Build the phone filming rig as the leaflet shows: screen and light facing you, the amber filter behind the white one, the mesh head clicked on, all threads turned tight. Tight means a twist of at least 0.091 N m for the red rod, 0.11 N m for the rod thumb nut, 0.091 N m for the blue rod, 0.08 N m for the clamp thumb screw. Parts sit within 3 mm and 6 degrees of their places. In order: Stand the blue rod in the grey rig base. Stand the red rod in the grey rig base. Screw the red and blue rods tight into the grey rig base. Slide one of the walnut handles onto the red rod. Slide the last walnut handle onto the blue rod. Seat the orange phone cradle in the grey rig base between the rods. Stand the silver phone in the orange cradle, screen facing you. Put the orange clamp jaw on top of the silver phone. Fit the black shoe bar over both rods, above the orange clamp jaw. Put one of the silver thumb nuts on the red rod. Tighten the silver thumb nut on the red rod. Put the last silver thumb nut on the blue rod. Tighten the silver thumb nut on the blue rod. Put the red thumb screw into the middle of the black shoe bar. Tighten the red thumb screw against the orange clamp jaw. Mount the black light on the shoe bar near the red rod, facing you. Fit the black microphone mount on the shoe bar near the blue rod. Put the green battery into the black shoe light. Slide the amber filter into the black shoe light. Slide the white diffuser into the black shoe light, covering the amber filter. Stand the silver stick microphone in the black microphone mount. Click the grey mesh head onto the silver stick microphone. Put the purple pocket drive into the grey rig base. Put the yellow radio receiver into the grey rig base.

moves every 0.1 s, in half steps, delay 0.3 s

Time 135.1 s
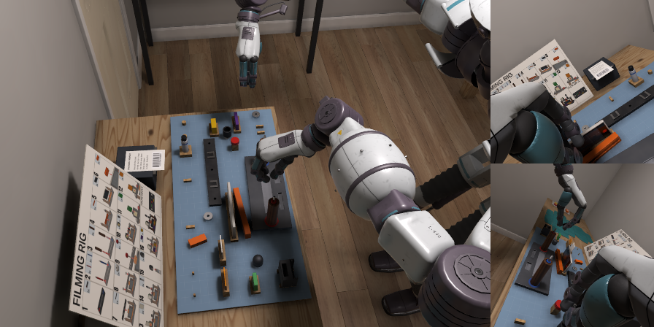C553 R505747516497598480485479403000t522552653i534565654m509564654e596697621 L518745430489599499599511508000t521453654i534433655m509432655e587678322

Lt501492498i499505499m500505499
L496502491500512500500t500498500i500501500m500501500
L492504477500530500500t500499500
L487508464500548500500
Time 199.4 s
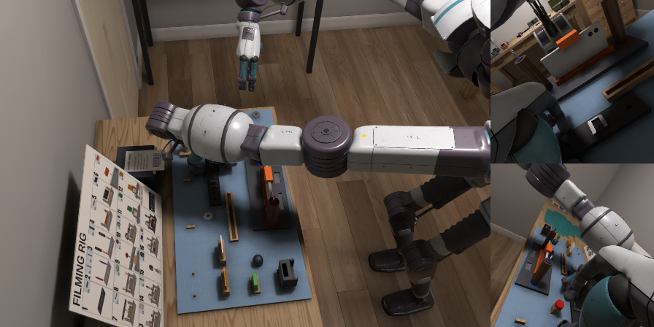C553 R505747516496598479485479403032t521531654i533584655m509584654e596710620 L477791464500600500401500488025t524473633i525410635m509446593e550717428

Lt500498500i500504501
Lt500502500i500500501
Lt501497499i501504499m500500498
Lt501492497i502509497m500501496
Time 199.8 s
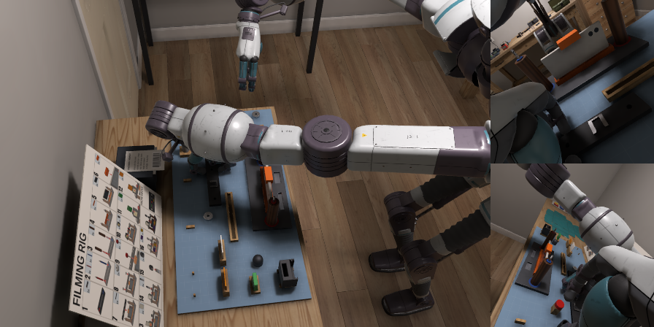C553 R505747516496598479484479403032t521531654i533584655m509584654e596710620 L477791465500600500401500488019t524469633i525414635m509446593e550717428

Lt501488496i502513495
Lm500500496
Lt501488497i502513496m500500496
Lt501488496m500500496
Lm500500496
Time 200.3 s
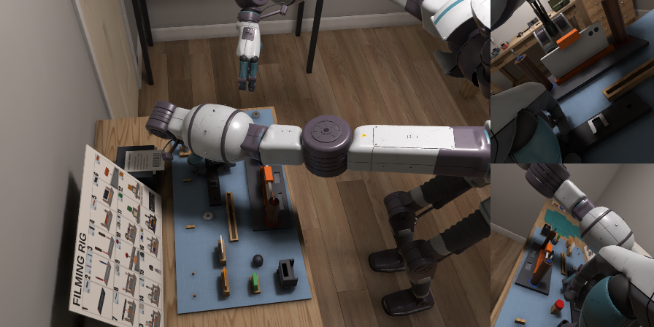C553 R505747516496598479484479403032t521531654i533584655m509584654e596710620 L477791465500600500401500488016t524467632i526416634m509447589e550717428

L500500500m500500496
L500498498
L500496498i502513495m500499497
L500490498
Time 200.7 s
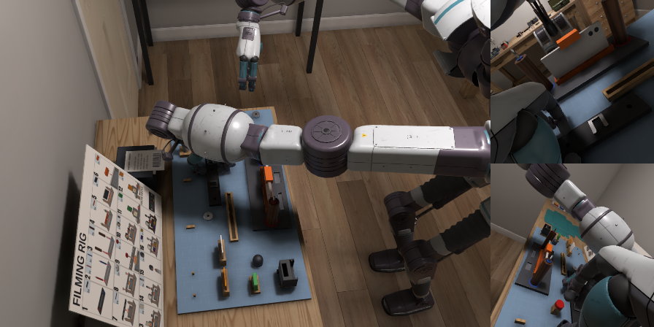C553 R505747516496598479484479403032t521531654i533584655m509584654e596710620 L477791465500600500401500488015t524467633i526416635m509446584e550717428

L500482500
L500480500m500499498
L500482500
L500488500
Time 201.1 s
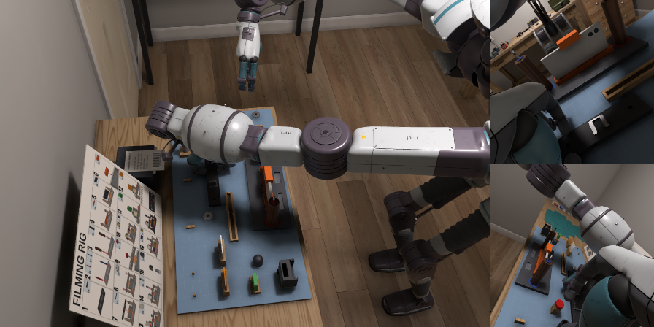C553 R505747516496598479484479403032t521531654i533584655m509584654e596710620 L477790464500600500401500488016t524467633i526417635m509445581e549717426

hold
hold
hold
L509478496500480500500
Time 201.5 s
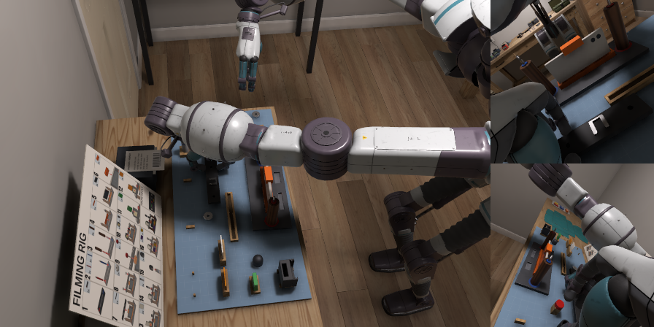C553 R505747516496598479484479403032t521531654i533584655m509584654e596710620 L477787464500600500401500488016t524467633i526417635m509445579e549715425

L519456493500458500500
L527434483500442502500e498486340
L533426482502434500500e512486337
L535422482504428499500e520486340
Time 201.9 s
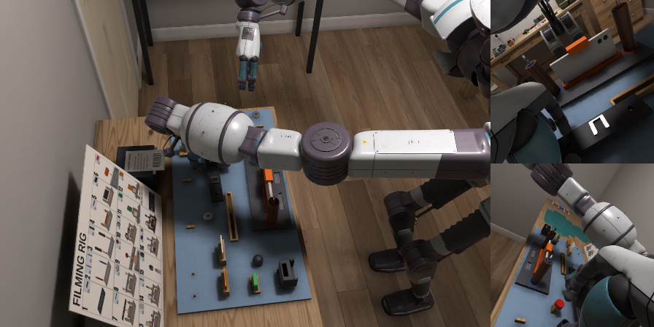C553 R505748517496598479484479403032t521531654i533584655m509584654e596710620 L478784464500600499402500479016t524467633i526417635m509445579e548715420

L534426486506428499500e529490353
L534438486506428499500e537494364
L534454486506428497500e543496375
L534468484506428499500e546496382
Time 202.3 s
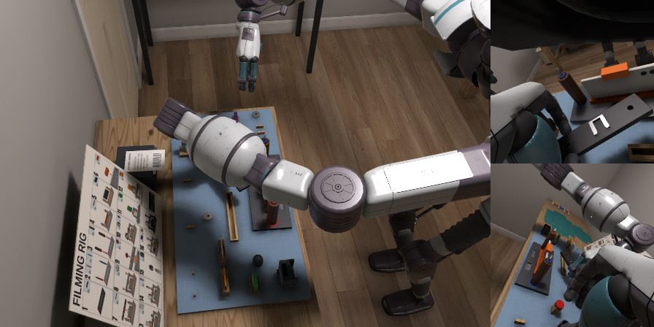C553 R505747516496598479484479403032t521531654i533584655m509584654e596710620 L484770461499600498423498436016t524467633i526417635m509445579e550712387

L534476484504428499500e552494389
L536480484504428499500e553490397
L536480486504430499500e554480405
L536480486504430501500e552472416
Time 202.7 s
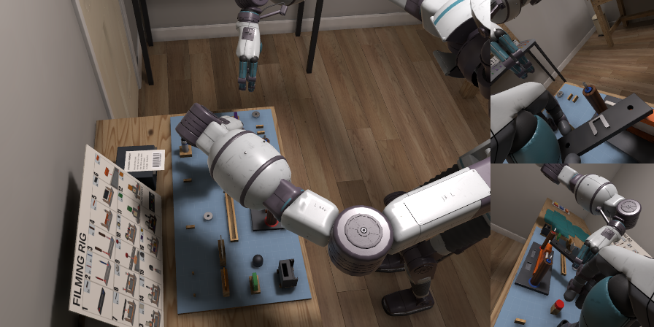C553 R505747516496598479484479403032t521531654i533584655m509584654e596710620 L492761457500600498471498404016t524467633i526417635m509445579e560709356

L534478488504430501500e552464424
L534482488504430501500e544456437
L532482488502432502500
L532482488502434502500e533474460
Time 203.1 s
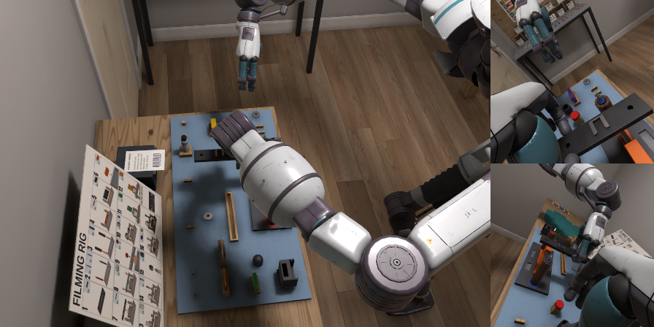C553 R505747516496598479484479403032t521531654i533584655m509584654e596710620 L499758454500600499522499402016t524467633i526417635m509445579e571703338

L532480488502434502500e527502471
L532486486500434500500e517508483
L532488486500432500500e508498490
L532488486498430502500e498492502
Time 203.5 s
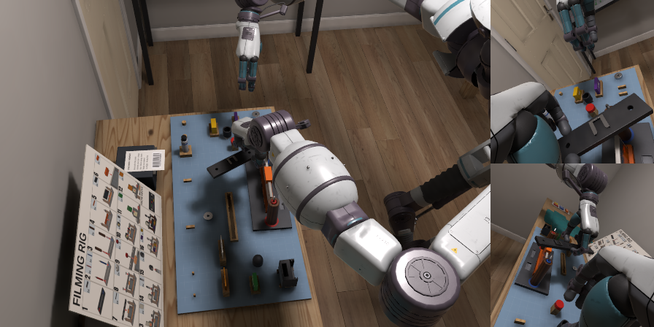C553 R505747516496598479484479403032t521531654i533584655m509584654e596710620 L505755452500600500561500421016t524467633i526417635m509445579e576697331

L534490488498430500500e491492508
L532486488498430500500e481488520
L532490488498432500500e473490531
L527500489496442501500e473494529
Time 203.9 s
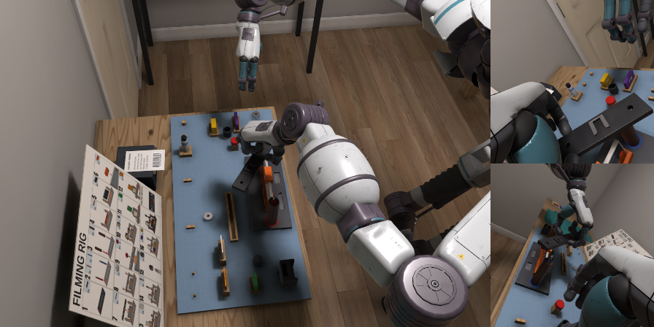C553 R505747516496598479485479403032t521531654i533584655m509584654e596710620 L513752448499600501594501466016t524467633i526417635m509445579e578698329

L519514493496458501500e476504527
L511518496496478499500e485506517
L504508499498492498500
hold
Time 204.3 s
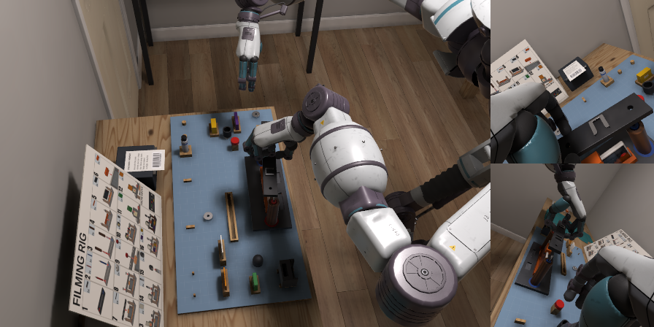C553 R505747516496598479484479403032t521531654i533584655m509584654e596710620 L518752446499600501600501504016t524467633i526417635m509445579e575697333

hold
hold
L500502500
L500508500
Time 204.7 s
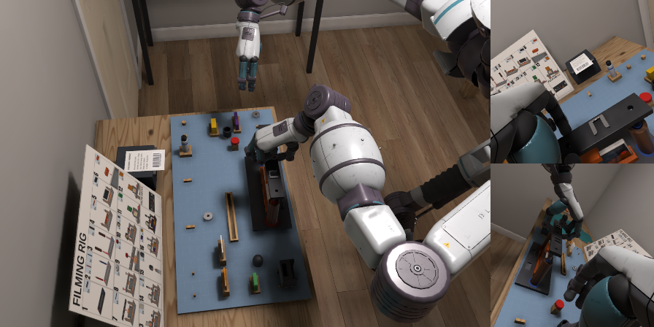C553 R505747516496598479484479403032t521531654i533584655m509584654e596710620 L519753446499600500599501511016t524467633i526417635m509445579e573698335

L500512500
L500510500
L500510500
L500510500
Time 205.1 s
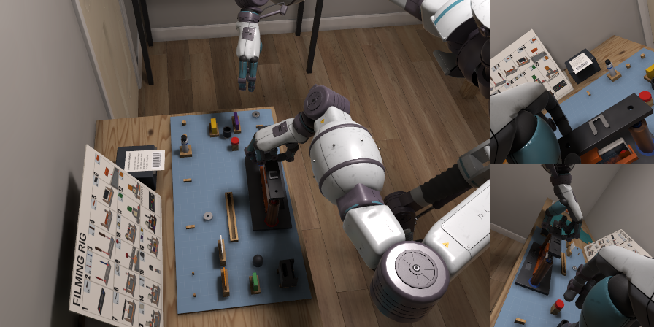C553 R505747516496598479484479403032t521531654i533584655m509584654e596710620 L519755446499600499599501511016t524467633i526417635m509445579e573698335

L500510500
L500510500
L500510500
L500510500
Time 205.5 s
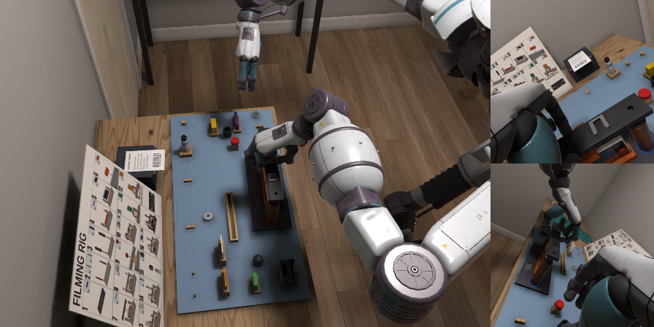C553 R505747516496598479484479403032t521531654i533584655m509584654e596710620 L519757446499600499599501511016t524467633i526417635m509445579e573700335

L500510500
L500510500
L500510500
L500498500
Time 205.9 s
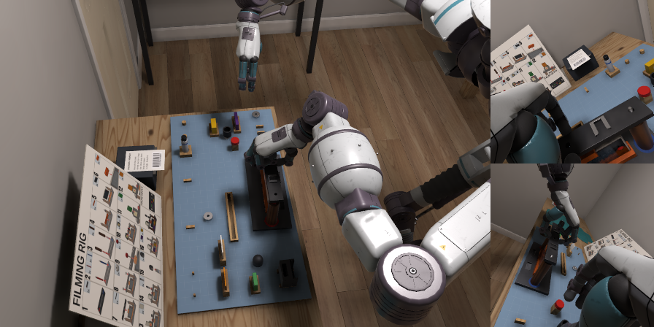C553 R505747516496598479484479403032t521531654i533584655m509584654e596710620 L519760446499600499599501511016t524467633i526417635m509445579e573702335

hold
hold
hold
hold
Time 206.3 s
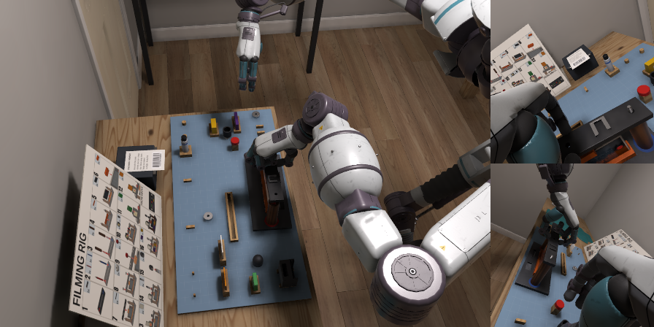C553 R505747516496598479484479403032t521531654i533584655m509584654e596710620 L519760446499600499599501511016t524467633i526417635m509445579e573702335

hold
L502500500t502487495
L502504498
L500506498
L500498500
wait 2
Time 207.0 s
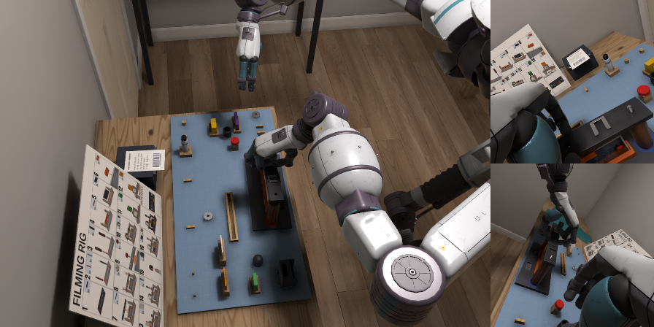C553 R505747516496598479484479403032t521531654i533584655m509584654e596710620 L519760446499600500599501511016t525467633i526417635m509445579e573703335

hold
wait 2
L500498498
L500490498
L500480500
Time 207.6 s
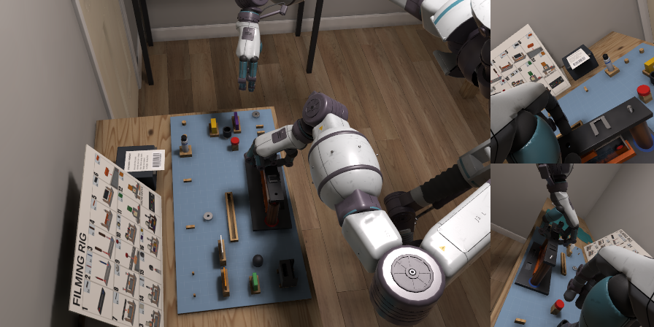C553 R505747516496598479484479403032t521531654i533584655m509584654e596710620 L519760446499600499599501511016t525467633i526417635m509445579e573703335

L500474500
L500474498
L500482498t501485495i502514495
hold
L502492500
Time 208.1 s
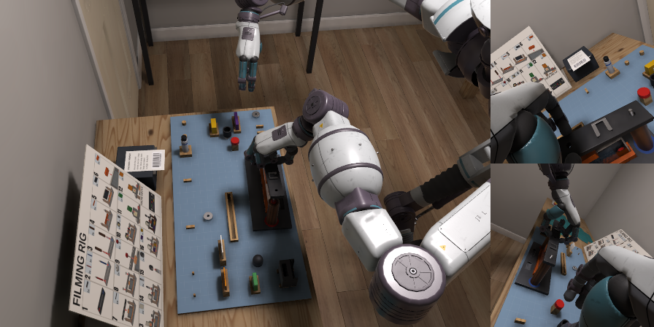C553 R505747516496598479484479403032t521531654i533584655m509584654e596710620 L519757446499600499599501511016t525467633i526417635m509445579e573701335

hold
hold
L500496498506500501500
L499496496512500500500
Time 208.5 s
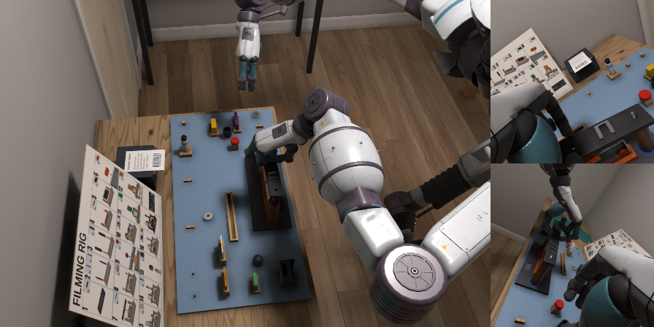C553 R505747516496598479484479403032t521531654i533584655m509584654e596710620 L519756446499600499599501511016t526467634i526417636m509445579e573701335

L501498494514500502500
L501498494516502501500
L501500494516502501500
L499502494514500502500e524510475
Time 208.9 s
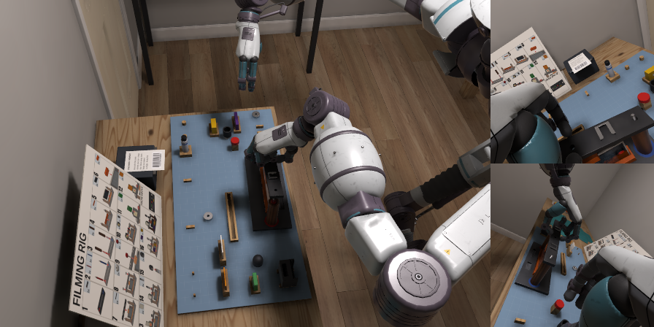C553 R505747516496598479484479403032t521531654i533584655m509584654e596710620 L518756446499600505599500511016t525467635i526418636m509445579e575702333

L499506494508500501500
L501510496504500499500
L502512498
L500512498
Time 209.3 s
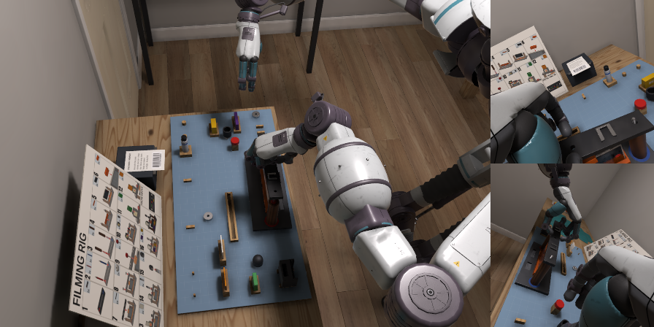C553 R505747516496598479484479403032t521531654i533584655m509584654e596710620 L518756445498599515600500510016t526467635i526418636m509445579e580705328

L500498500
hold
hold
hold
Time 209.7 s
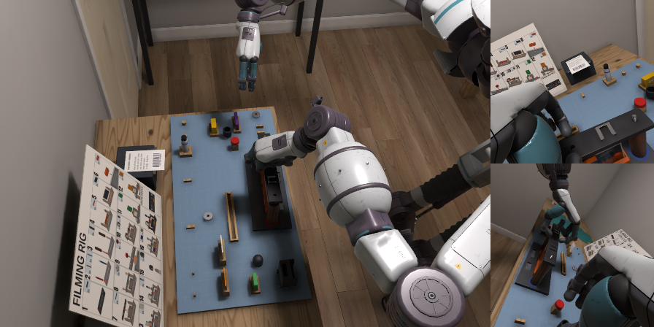C553 R505748516496598479484479403032t521531654i533584655m509584654e596710620 L518758445499599516600500510016t526467634i526418636m509445579e581707327

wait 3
L500490498
L500482498
L500478500
L502480498
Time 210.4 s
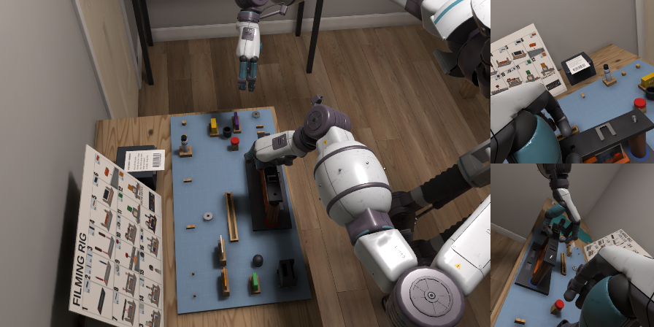C553 R505747516496598479484479403032t521531654i533584655m509584654e596710620 L518758445499599516600500510016t526467634i526418636m509445579e581706327

L502488498t500491497i502509497
Lt499496499
Lt498510504i499496505m500501514
Lt498508504i498498505
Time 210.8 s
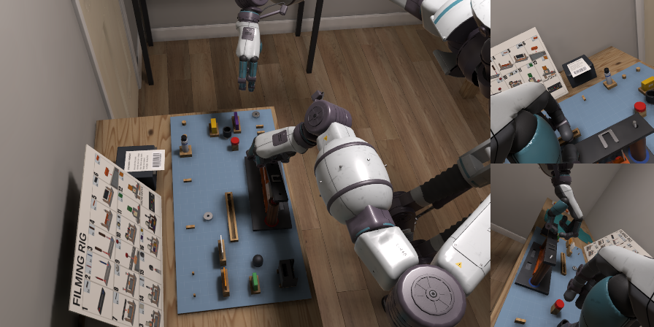C553 R505747516496598479484479403032t521531654i533584655m509584654e596710620 L518754445498599516600500510000t526454629i528430631m509445579e580705327

Lt499503504i499500504
Lt500496501i500503501
Lt500494500i501505500m500500501
Rt501501500i500499500 Lt500494500
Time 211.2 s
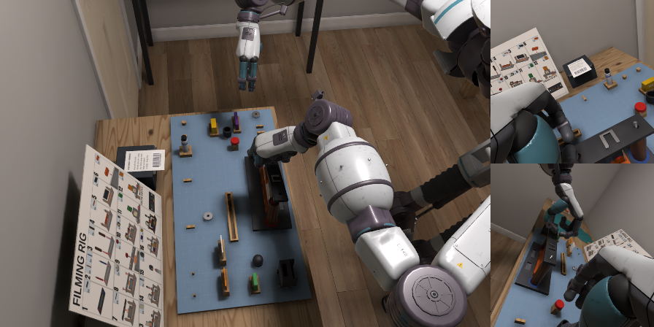C553 R505747516496598479484479403032t521531654i533584655m509584654e596710620 L518753445499599516600500510000t524458632i528430634m509446589e580704327

R505500481500510500500t501497500i500503500m500503500 L500480498i500502500
R512500451502524498500t500494500i500507500m500507500 L499448494500502500500t500496500
R518498428501536496500t500491500i500509500m500509500 L501440471498516502500t500500499i500501499
R521496413501542496500m500506500 L501462437495534505500t500499499i500503499m500500498e566476438
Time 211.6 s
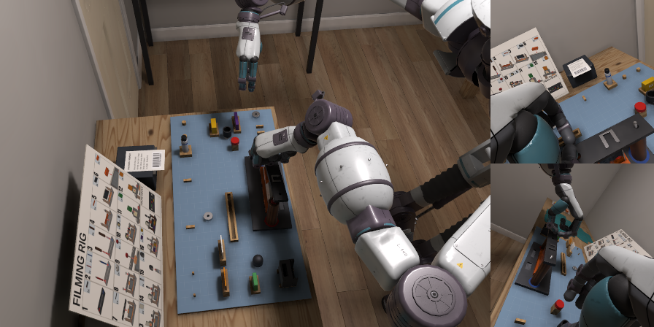C553 R505747516496598479484479403032t521532653i533584655m509584654e596710620 L518753445499599516600500510000t524453633i528434635m509446593e580704327

R524498406502546498500 L500486409495546507500m500500496e597488418
R523496402502546498500 L500496396497550509500e613496413
R524498404502546498500 L500502394498554511500m500500496e620500418
R522498409500544498500e442522459 L498504397498554511500m500500497e612492435
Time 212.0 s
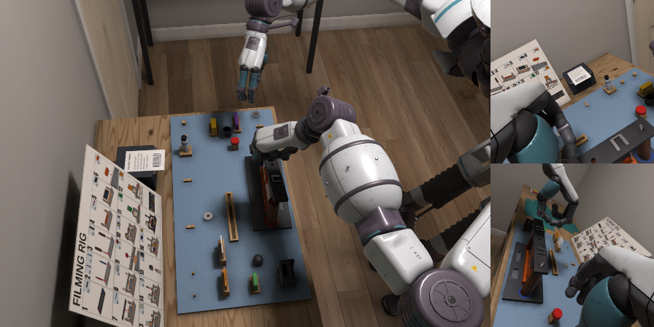C553 R507748503495598482462481409048t521524653i533592655m509593654e594709619 L518744439499599514600502498000t524452633i528435635m509446592e587700321

R519496413498544498500e436526450 L496502399500552510500m500500497e602490447
R520500415499544496500e426528438 L499506403502550510500e590500458
R518498416500542498500e420524429 L499504405502548510500e576506468
R518500416500540498500e419524419 L497506405502546510500e561510477
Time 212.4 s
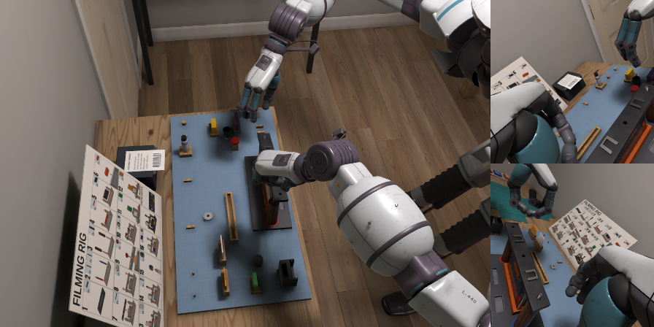C553 R512747484492599485434484427050t521523653i533593655m509593654e585710613 L518744417496599511592508461000t524452633i528435636m509446587e609698305

R520502417500540498500 L497508405503546508500e548522483
R518500418500542498500 L499506403503548508500
R518504418499542496500 L499506403503550508500
R517504426500536498500 L498504411503546508500
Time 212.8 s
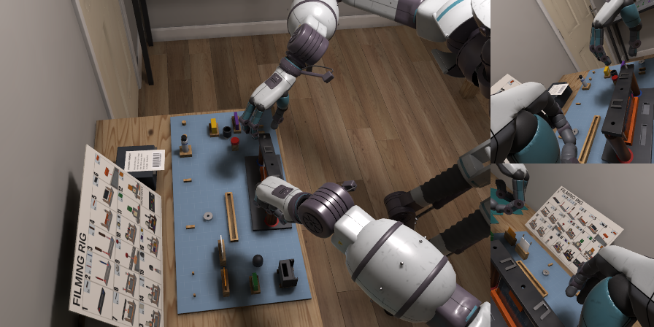C553 R516747466491599487415485450050t521523653i533593655m509593654e569716599 L518745398493599513571514431000t524452633i528435636m509446586e625699297

R516506438500530498500e446512402 L499506425503538506500
R510504464502520500500e465500437 L498504456502524502500
R504502487 L499502484
R502502500
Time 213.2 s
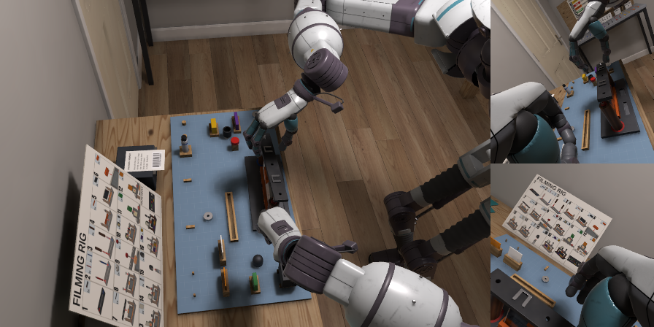C553 R519747450490599488404487477050t521523653i533593655m509593654e553722577 L517745378492598518543520412000t524452633i528435636m509446586e631704296

hold
R500502500t500501500i500499500m500499500
R502520502 L500500498500500500500i500501499
R503540504500498500500
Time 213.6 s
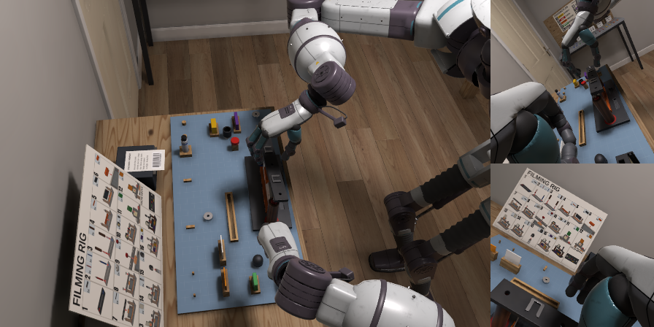C553 R520748445489599489402487485050t521523653i533593655m509593654e548722568 L517746373493598520533521408000t524452633i528435636m509446586e631705296

R500550502
R498546498
R498530498
hold
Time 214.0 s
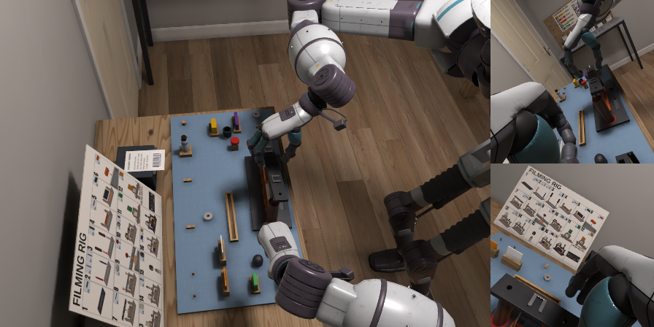C553 R521752445489599489402487485049t521523653i533592655m509592654e549724569 L517746372493598520533521408000t524452633i528435635m509446586e631705296

hold
Rt500502500i500498500m500499500
R500500500t500505500i500495500m500495500
Rt500505500i500495500
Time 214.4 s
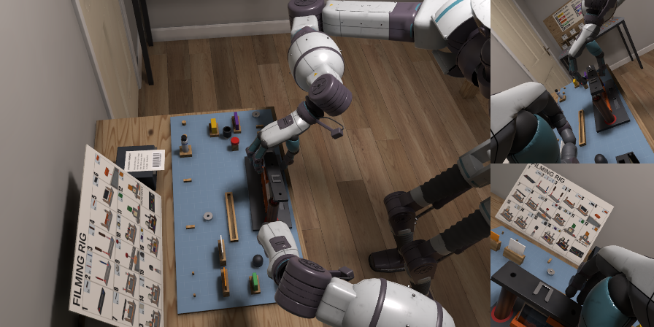C553 R520758445489599489402487484048t521524653i533592655m509592654e551728570 L517746373493598520533521408000t524452633i528435635m509446586e631705296

Rt500505500i500495500m500495500
Rt500505500i500495500m500495500
Rt500505500i500495500m500495500
Rt500500499i500495500m500495500
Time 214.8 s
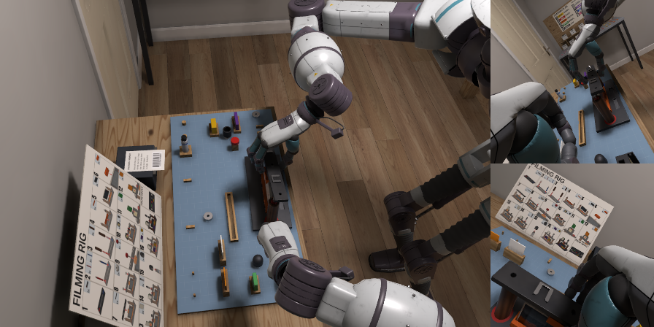C553 R520758445489599489402487484039t522528654i533588655m509588654e551728570 L517746373493598520533521408000t524452633i528435635m509446586e631705296

Rt500504499i500498499m500499499
Rt501513497i499495498m500496498
Rt502523495i499492498m500492497
Rt502525493i499489497m500490496
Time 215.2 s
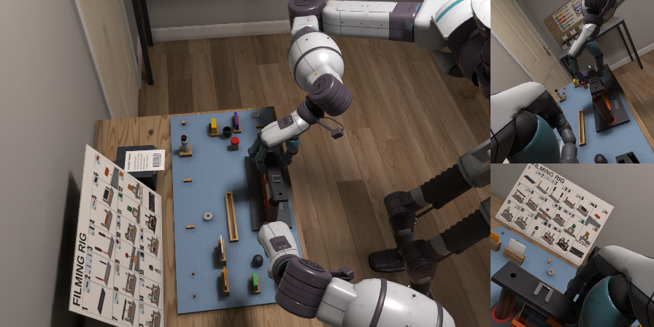C553 R520758445489599489402487484034t521529653i534583655m509583655e551728570 L517746373493598520533521408000t524452633i528435635m509446586e631705296

hold
Ri499488497m499489497
hold
hold
R500498500500500498500
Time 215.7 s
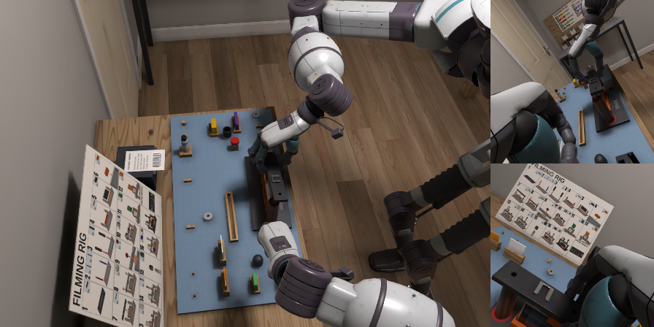C553 R521758445489599489402487485030t522533653i534583654m509583654e551728570 L517746373493598520533521408000t524452633i528435635m509446586e631705296

R500496500501500496500
R498494498501500494500
R498494498503500493500
R498492498503500493500e493484493
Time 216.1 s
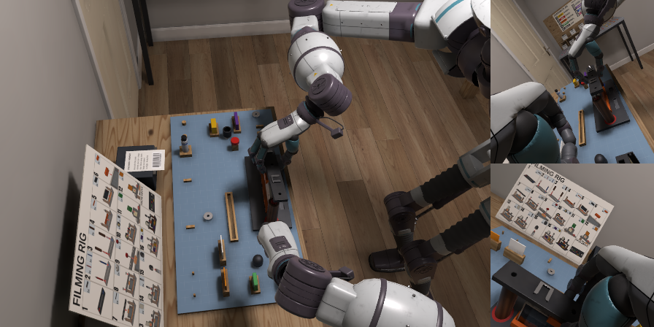C553 R521758445490599489402488485030t522533653i534583655m509583655e551728570 L517746373493598520533521408000t524452633i528435635m509446586e631705296

R498492498503502493500
R496492499503504495500
R496496499503504495500 L500502500
R496496499504504497500
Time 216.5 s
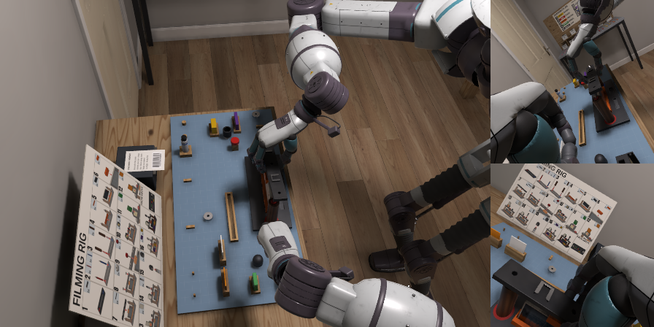C553 R520757445494599491401493485030t522533653i534583655m509583655e550726569 L517746373493598520533521408000t524452633i528435635m509446586e631705296

R496494499504506497500
R496494499504506497500
hold
hold
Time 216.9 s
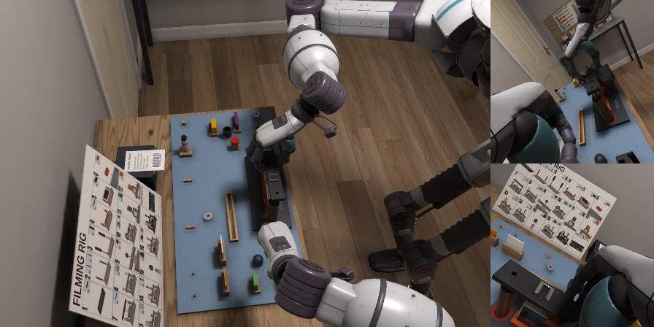C553 R519756445497600494401496488030t522533653i534583655m509583655e548725566 L517746373493598520533521408000t524452633i528435635m509446586e631705296

R500498500
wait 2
R500500498502500502500
R500502498
R502504500504500501500i498487497m499488495
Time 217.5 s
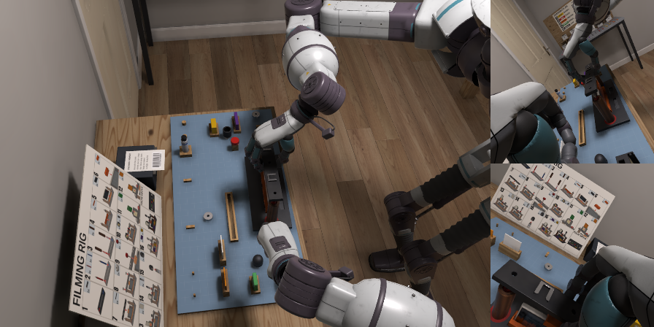C553 R519756445498600495401497490030t522533653i534583655m509583655e547724564 L517746373493598520533521408000t524452633i528435635m509446586e631705296

R502504500504500501500
R500502500504500501500
R500502500504500501500
R500504498504500501500
